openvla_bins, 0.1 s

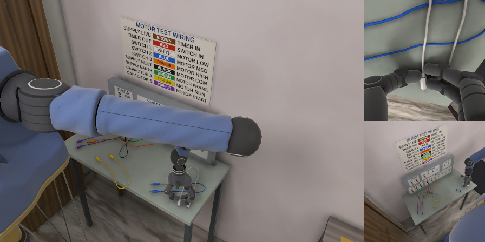R -7 383 1433, 2 86 51, 97 10 -21, 5, tips 0 -17 158, 15 7 160, -15 14 159. Camera 1178, 3 -79 -61

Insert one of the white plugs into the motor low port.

128 128 128 128 128 128 4 128 130 128 128 128 128 128 128 128
